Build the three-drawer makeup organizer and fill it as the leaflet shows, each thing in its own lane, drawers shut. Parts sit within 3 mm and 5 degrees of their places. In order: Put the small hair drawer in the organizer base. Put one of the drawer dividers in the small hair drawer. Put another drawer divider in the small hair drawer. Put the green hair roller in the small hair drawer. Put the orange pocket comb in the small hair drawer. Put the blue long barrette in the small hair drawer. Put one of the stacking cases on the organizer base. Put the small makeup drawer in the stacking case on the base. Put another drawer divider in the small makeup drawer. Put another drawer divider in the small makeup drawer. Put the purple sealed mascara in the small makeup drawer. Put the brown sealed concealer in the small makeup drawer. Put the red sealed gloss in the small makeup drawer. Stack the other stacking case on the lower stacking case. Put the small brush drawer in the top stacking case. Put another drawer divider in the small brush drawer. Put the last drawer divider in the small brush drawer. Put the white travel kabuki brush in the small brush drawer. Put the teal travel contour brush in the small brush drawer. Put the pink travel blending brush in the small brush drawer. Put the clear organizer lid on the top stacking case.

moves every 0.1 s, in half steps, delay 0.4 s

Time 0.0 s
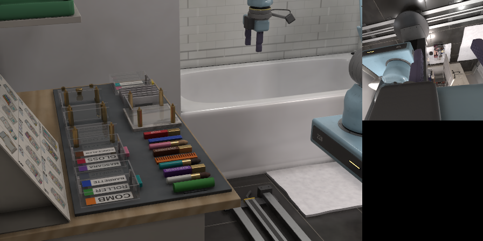C523 R549604633499600500472500596072e610510602

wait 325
R488496482
R472492463500500502482
R453500440498500502500
R441512424499500504500
R435522415499500504500
R435526411499500504500
R435528415499500504500
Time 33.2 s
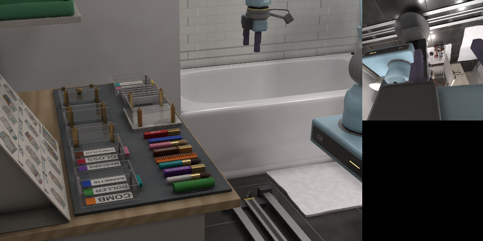C523 R546603630499600500472499596071e610510602

R435530415499500504500
R435530415497500505500
R435530415
R435532415499502504500
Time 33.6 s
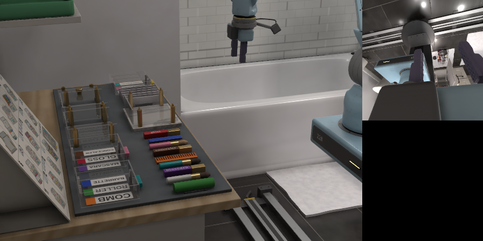C523 R533607612496600500472499596054e600512596

R435534413499502504500
R435534415499500504500
R436536417497500505500
R436538417497500505500
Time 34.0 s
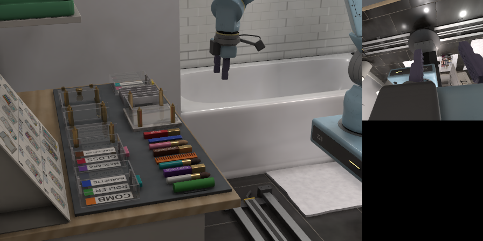C523 R518614594494600499472500596054e588517588

R436536419499500504500
R436538419499500504500
R436540417499500504500e454558444
R439540421499502504500
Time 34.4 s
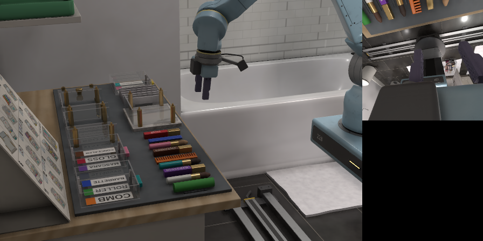C523 R504621575491600498473500596054e575525578

R438542417499502504500
R436546419497500505500
R437548423497500505500
R440550427
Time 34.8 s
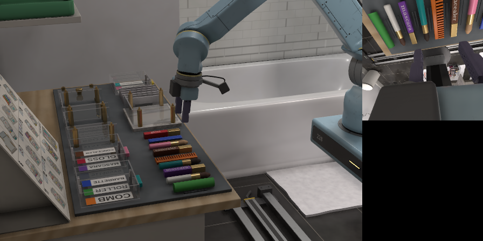C523 R490629557488599497473499596054e565536567

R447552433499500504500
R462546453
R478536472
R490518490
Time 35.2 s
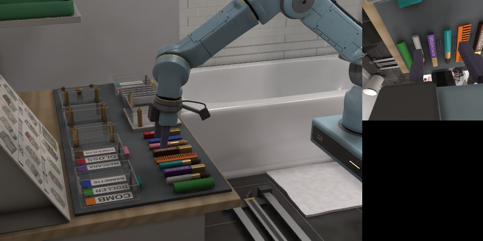C523 R477639539485599496473500596054e555552557

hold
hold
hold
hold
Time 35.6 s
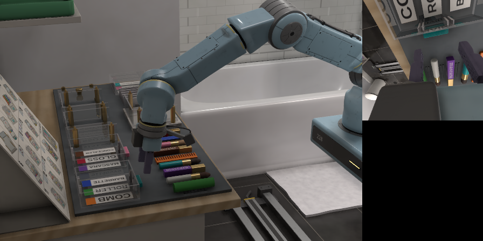C523 R468649528483598496473499596054e548567551

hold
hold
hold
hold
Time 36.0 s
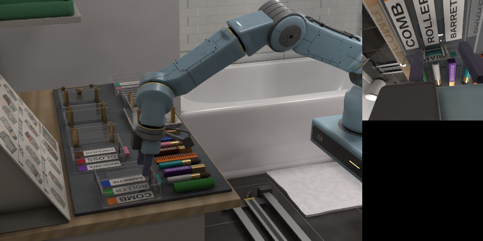C523 R468649527483598496473500596054e548567551

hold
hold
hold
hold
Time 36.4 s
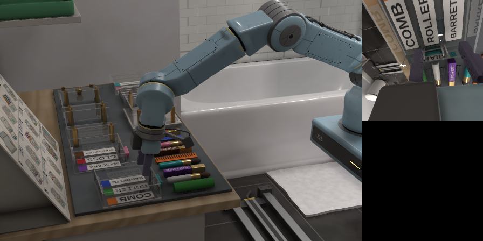C523 R468649528483598496473500596054e548567551

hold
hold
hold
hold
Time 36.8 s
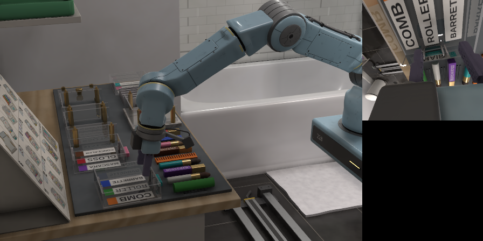C523 R468649528483598496473500596054e548567551

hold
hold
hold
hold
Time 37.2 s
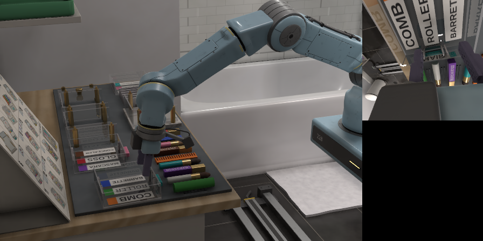C523 R468649528483598496473500596054e548567551

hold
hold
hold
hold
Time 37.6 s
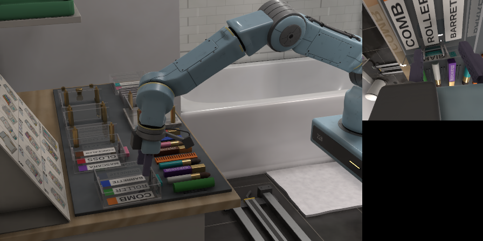C523 R468649528483598496473500596054e548567551

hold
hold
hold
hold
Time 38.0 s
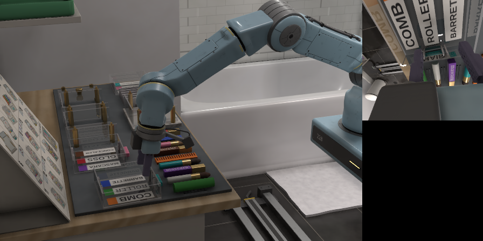C523 R468649528483598496473500596054e548567551

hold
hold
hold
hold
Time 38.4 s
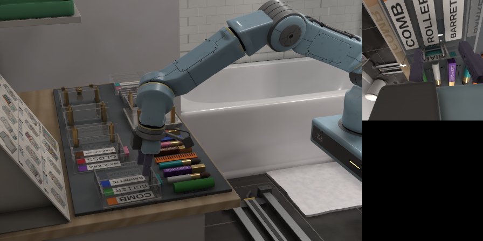C523 R468649528483598496473500596054e548567551

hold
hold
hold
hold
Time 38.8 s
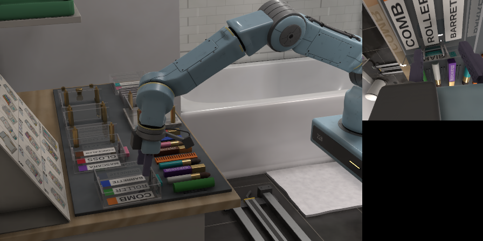C523 R468649528483598496473500596054e548567551

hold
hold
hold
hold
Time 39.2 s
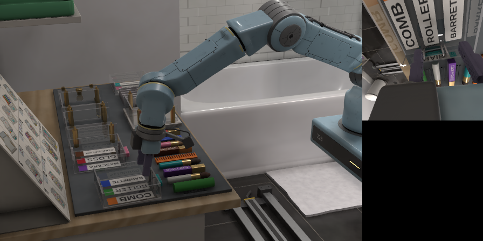C523 R468649528483598496473500596054e548567551

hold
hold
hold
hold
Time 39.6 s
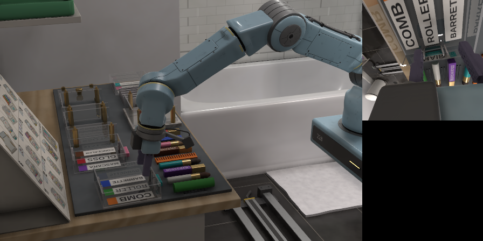C523 R468649528483598496473500596054e548567551

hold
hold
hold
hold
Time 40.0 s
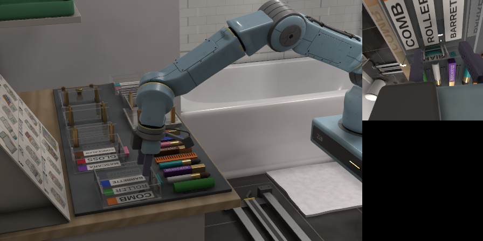C523 R468649528483598496473500596054e548567551

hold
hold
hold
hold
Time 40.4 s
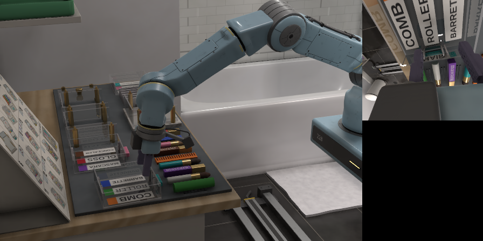C523 R468649528483598496473500596054e548567551

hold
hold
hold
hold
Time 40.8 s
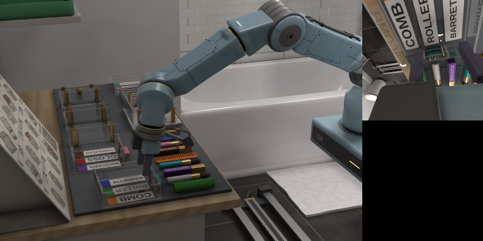C523 R468649528483598496473500596054e548567551

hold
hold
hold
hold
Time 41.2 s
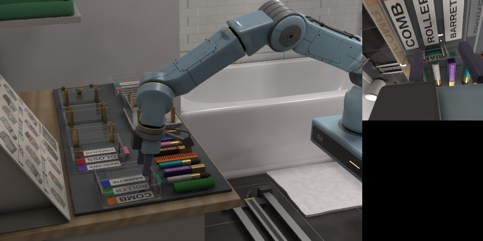C523 R468649528483598496473500596054e548567551

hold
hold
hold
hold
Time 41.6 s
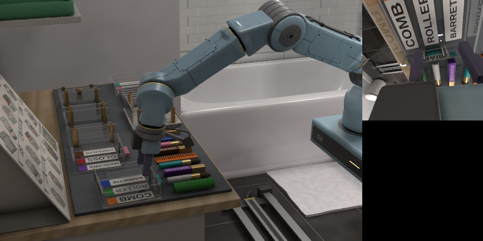C523 R468649528483598496473500596054e548567551

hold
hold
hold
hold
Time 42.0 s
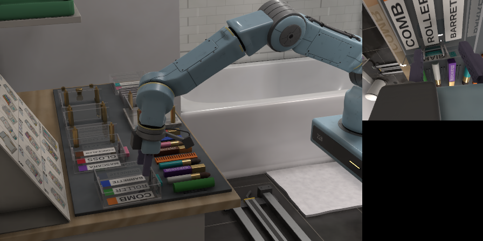C523 R468649528483598496473500596054e548567551

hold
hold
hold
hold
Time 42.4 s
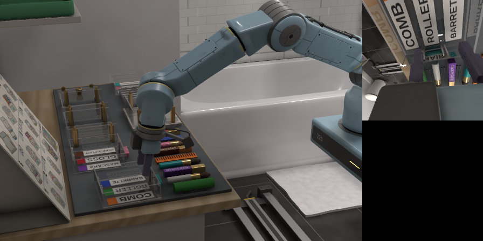C523 R468649528483598496473500596054e548567551

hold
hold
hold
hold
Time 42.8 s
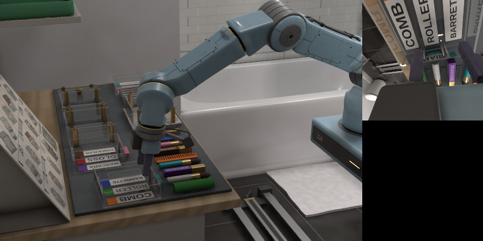C523 R468649528483598496473500596054e548567551

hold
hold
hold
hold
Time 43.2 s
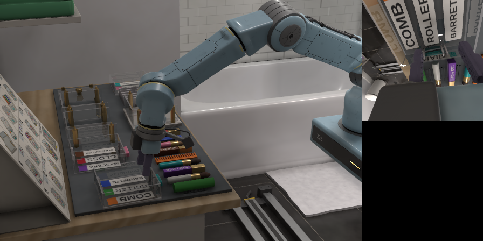C523 R468649528483598496473500596054e548567551

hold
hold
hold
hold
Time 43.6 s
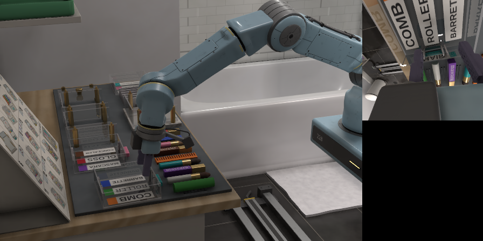C523 R468649528483598496473500596054e548567551

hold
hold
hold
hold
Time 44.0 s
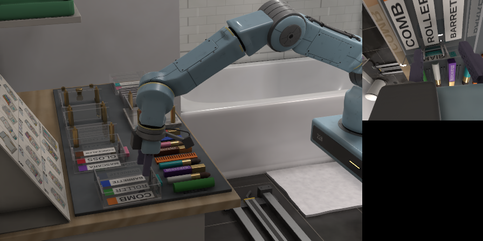C523 R468649528483598496473500596054e548567551

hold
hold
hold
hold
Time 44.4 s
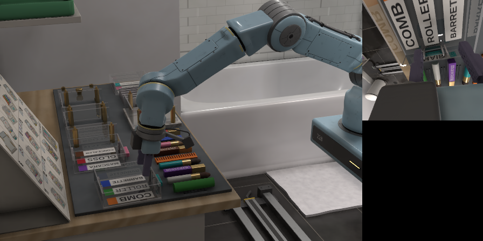C523 R468649528483598496473500596054e548567551

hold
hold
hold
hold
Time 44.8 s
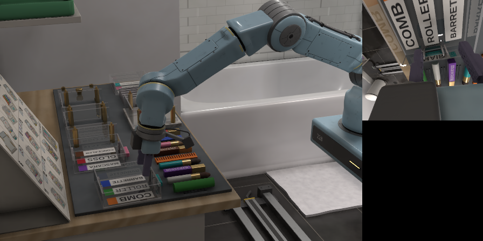C523 R468649528483598496473500596054e548567551

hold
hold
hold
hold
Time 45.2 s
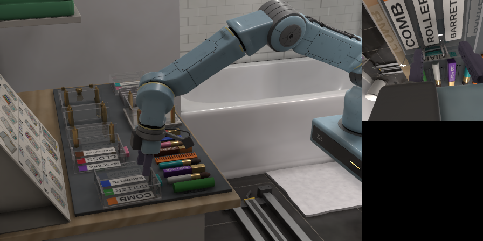C523 R468649528483598496473500596054e548567551

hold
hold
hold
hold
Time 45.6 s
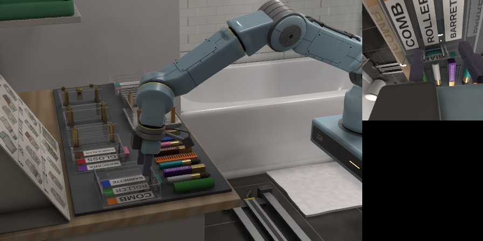C523 R468649528483598496473500596054e548567551

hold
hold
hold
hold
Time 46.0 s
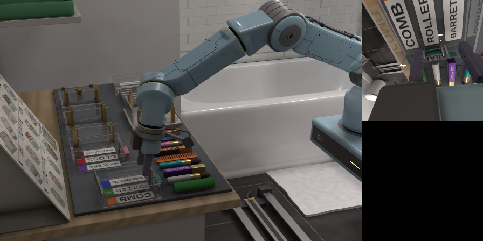C523 R468649528483598496473500596054e548567551

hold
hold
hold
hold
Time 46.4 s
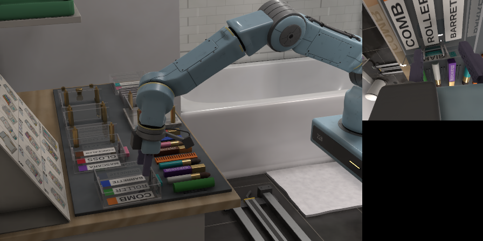C523 R468649528483598496473500596054e548567551

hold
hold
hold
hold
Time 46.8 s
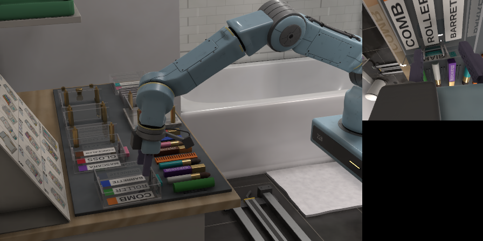C523 R468649528483598496473500596054e548567551

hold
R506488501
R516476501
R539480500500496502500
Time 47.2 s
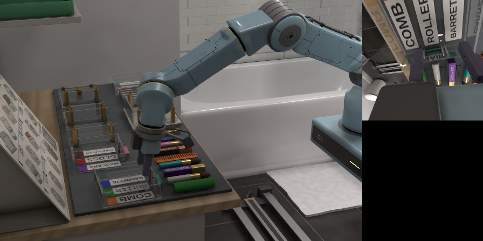C523 R468649528483598496473500596054e548567551

R555494501500494502500
R549506500
R531514502502498500500
R513512501
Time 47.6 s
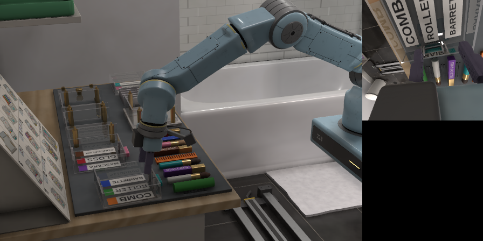C523 R469647528483598495473500596054e549564551

R504504501
hold
hold
hold
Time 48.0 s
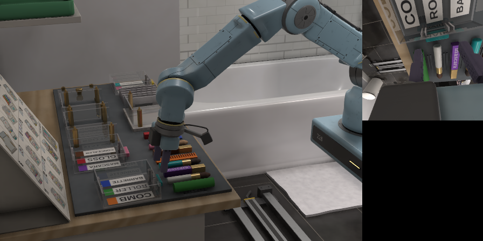C523 R479648528482598495470499595054e555557550

hold
hold
hold
hold
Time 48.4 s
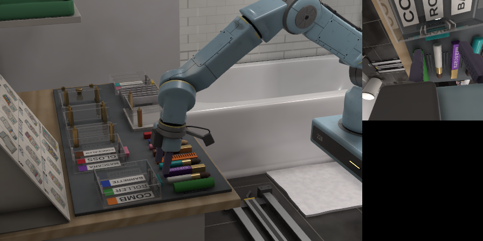C523 R479648528482598496470499595054e555557550

hold
hold
hold
hold
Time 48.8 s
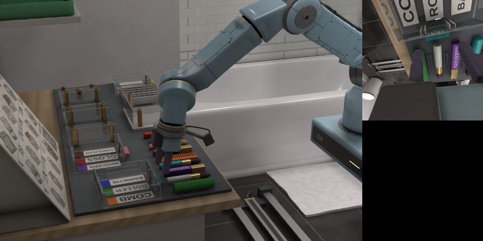C523 R479648528482598496470499595054e555557550

hold
hold
R493514497
R487530497
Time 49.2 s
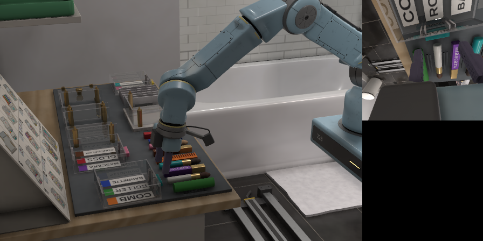C523 R479648528482598496470499595054e555557550

R487544499498500502500
R492544502
R496532503500500500500
R497520505
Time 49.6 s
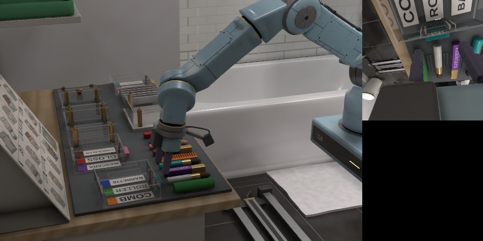C523 R479649528482598496470499595054e555558550

R499506504
R500502502
hold
R500500500500500500460
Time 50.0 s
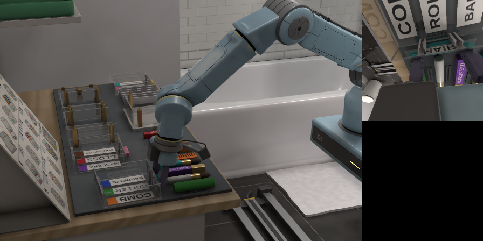C523 R477658528482598495470499595054e551563549

R500500500500500500460
R500500500500500500460
R500500500500500500460
R500500500500500500490
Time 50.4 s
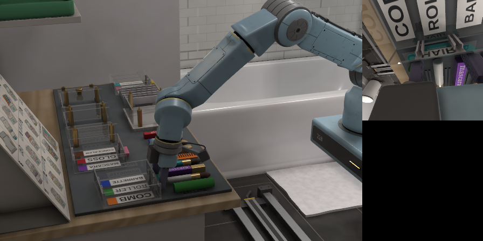C523 R477659528482598496470499595054e551564549

R500500500500500500490
R500500500500500500490
hold
hold
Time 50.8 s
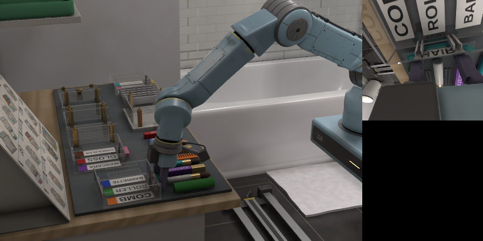C523 R477659529482598496470499595043e551564549

hold
hold
hold
hold
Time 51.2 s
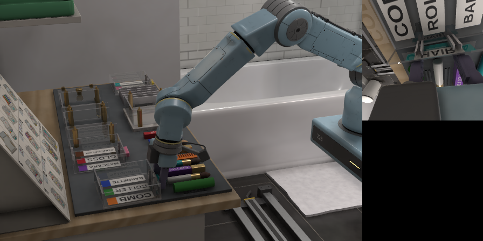C523 R477659529482598496470499595043e551564549

hold
hold
hold
R500480502
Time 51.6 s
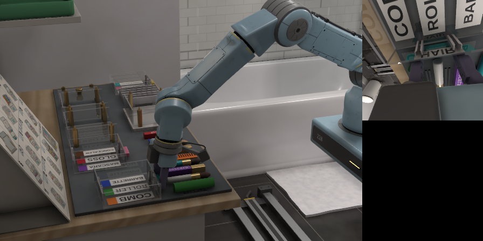C523 R477659529482598495470499595043e551564549

R504458509
R511438532
R520434557
R528442576
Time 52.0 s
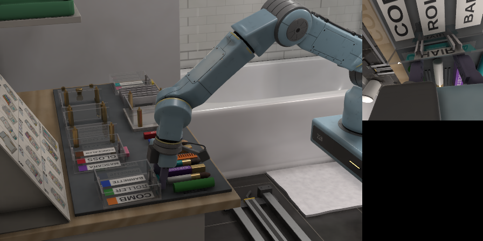C523 R477659529482598496470499595043e551564549

R532454587e530434545
R533464591
R534468595500502502500
R536472597
